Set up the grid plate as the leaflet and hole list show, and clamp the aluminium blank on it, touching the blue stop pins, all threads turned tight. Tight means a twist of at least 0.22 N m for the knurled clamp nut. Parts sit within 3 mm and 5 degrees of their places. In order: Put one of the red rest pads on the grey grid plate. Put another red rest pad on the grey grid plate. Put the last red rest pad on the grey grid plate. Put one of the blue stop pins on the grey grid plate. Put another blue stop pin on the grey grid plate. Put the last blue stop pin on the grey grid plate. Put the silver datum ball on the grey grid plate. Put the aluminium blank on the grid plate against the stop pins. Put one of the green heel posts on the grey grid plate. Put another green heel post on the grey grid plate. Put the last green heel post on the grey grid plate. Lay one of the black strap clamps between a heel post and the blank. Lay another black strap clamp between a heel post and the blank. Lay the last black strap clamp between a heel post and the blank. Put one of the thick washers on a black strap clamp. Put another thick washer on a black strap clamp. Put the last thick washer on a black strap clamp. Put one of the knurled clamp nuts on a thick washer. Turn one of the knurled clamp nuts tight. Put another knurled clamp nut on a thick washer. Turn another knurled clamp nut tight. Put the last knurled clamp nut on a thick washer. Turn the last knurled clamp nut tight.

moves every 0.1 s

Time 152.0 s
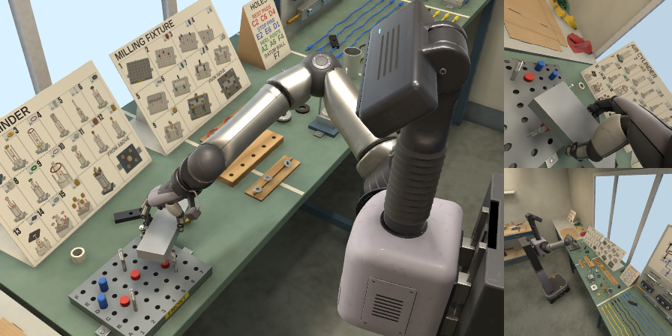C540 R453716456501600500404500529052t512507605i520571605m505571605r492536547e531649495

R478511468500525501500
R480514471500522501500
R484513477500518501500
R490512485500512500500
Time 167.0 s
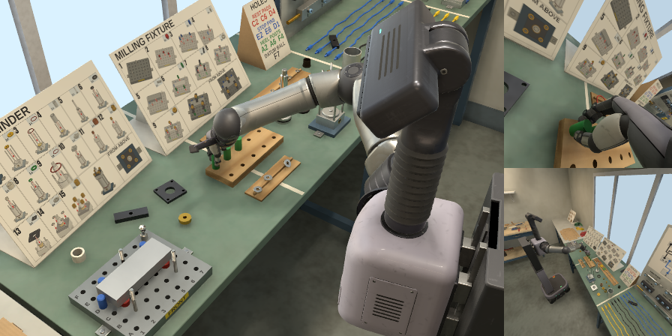C540 R476732531500600500470500595012t512527604i521552606m505553604r492534551e554662507

R501495499t502512496i498492497m499495498r500500498e503504501
R500487498t502511497r500501498
R500477497i498492498r500501498
R498467489
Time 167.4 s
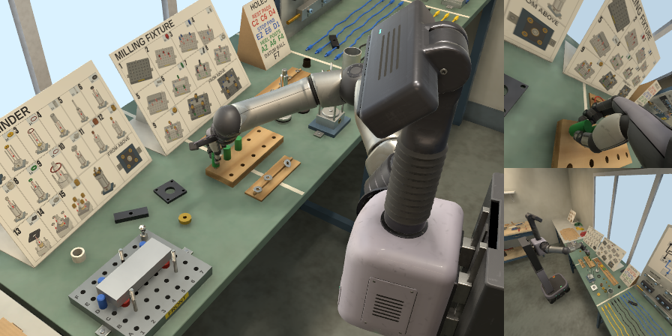C540 R476729531500600500470500595012t512527604i520552605m504552604r492535548e556662507

R495462476500501500500t502513496r500501499
R490463459i499491497
R485468443500502500500t502514495r500501499
R482476431500503500500
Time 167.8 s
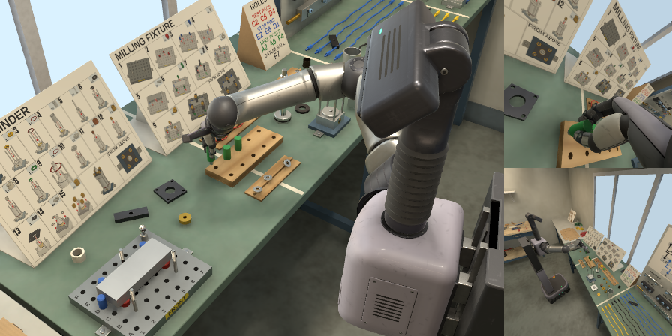C540 R473718520500600500471500596012t512527604i521551606m504552604r492536547e554657506

R481482425t503513496i498492497e463482487
R481486422500503500500e459483484
R481489422e455485480
R481490421499503499500e452484475
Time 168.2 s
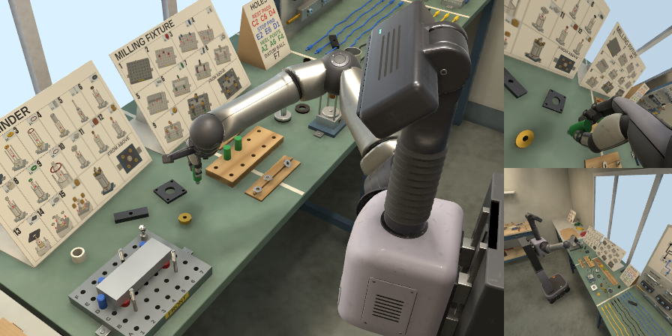C540 R467712495499600501474499597012t513527604i520552606m504552604r492536547e541651501

R481490421e450485469
R480489421500503500500t502514495i498490496e450486464
R480489421e451489460
R481491421500502500500e452492456
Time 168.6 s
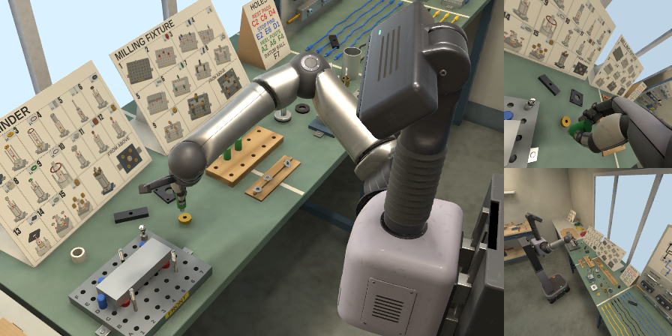C540 R460709469500600501477499597012t513527604i520552605m504552604r492536547e525646489

R481494421499502500500t502516495m500494498e453495451
R481500422499503500500t502518494i498489497e455500447
R482509423i498489496m500493497e459500441
R482518425500502500500e462505436
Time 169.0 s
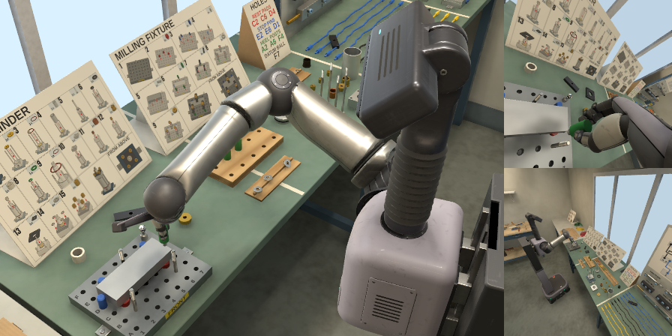C540 R454709443500600500480500598011t512528604i520552606m504552605r492536547e510645472

R482525427500502500500t503515494i498489496m500494497e466513435
R484530435500502500500t503514495i498491497m501495498e471521441
R488533447t502513496e478525452
R492531464500501501500
